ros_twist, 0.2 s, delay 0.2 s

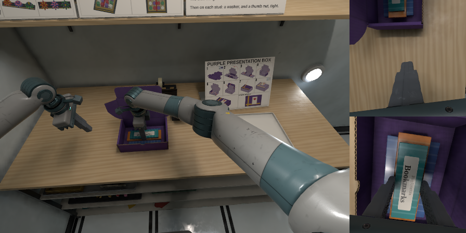R 654 121 845, 0 -1 -100, 100 -1 0, 49. L 596 344 985, 16 -16 -98, -98 -14 -13, 0. Base. Camera 133 -3 1576, 65 -5 -76, -7 -100 0

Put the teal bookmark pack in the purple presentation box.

right_twist: {linear: {x: 0.000, y: 0.000, z: 0.000}, angular: {x: 0.00, y: 0.01, z: 0.00}}
right_gripper: {position: 0.061}
left_twist: {linear: {x: 0.043, y: -0.023, z: 0.029}, angular: {x: 0.09, y: 0.09, z: -0.04}}
left_gripper: {position: 0.030}
cmd_vel: {linear: {x: 0.000, y: 0.000}, angular: {z: 0.00}}
